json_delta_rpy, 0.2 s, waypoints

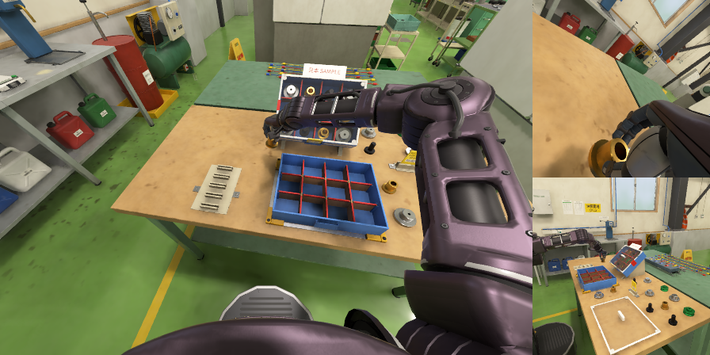R 630 -21 114, 14 2 -99, 84 52 13, 25, tips 13 21 104, 20 57 105, 6 59 105, -8 36 47, -18 35 43. Base. Head 0 52. Camera 127 -2 529, 62 0 -79, 0 -100 0

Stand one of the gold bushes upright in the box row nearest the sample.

{"arm": {"position": {"x": -39.2, "y": -48.0, "z": -2.6}, "rotation": {"roll": 0.1, "pitch": 0.6, "yaw": 3.0}, "grip": 0.13, "thumb": {"thumb_x": 1.3, "thumb_y": 17.8, "thumb_z": -5.0}, "index": {"index_x": -0.9, "index_y": -6.6, "index_z": -1.7}, "middle": {"middle_x": -0.2, "middle_y": -9.9, "middle_z": -3.1}, "ring": {"ring_x": -0.1, "ring_y": -0.1, "ring_z": -0.1}, "little": {"little_x": 0.6, "little_y": -0.8, "little_z": 0.6}}, "base": {"forward": -0.2, "left": 0.1, "turn_left": 0.0}, "head": {"pan": 0.0, "tilt": -0.1}}
